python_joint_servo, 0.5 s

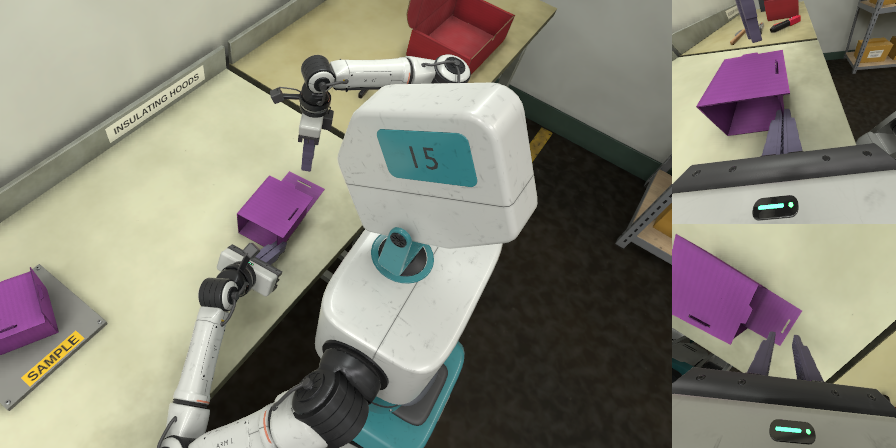R joints 103 63 -93 110 -80 94 23, 422 -293 97, 0 4 -100, 41 -91 -4, 32. L joints 39 35 -60 118 -104 48 -27, 363 -86 19, 4 -87 -50, -100 -4 -1, 1. Torso joints 381. Base. Camera -4 467 1077, 22 -53 -82, -85 -51 10
right.servo_j([1.805, 1.103, -1.631, 1.916, -1.391, 1.642, 0.394])
right.gripper.move(0.032)
left.servo_j([0.683, 0.603, -1.046, 2.060, -1.820, 0.836, -0.469])
left.gripper.move(0.001)
torso.move(0.381)
base.move(0.000, 0.000, 0.000)

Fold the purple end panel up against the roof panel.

right.servo_j([1.742, 1.123, -1.752, 1.911, -1.464, 1.480, 0.697])
left.servo_j([0.685, 0.603, -1.047, 2.059, -1.819, 0.842, -0.466])
left.gripper.move(0.000)
torso.move(0.378)
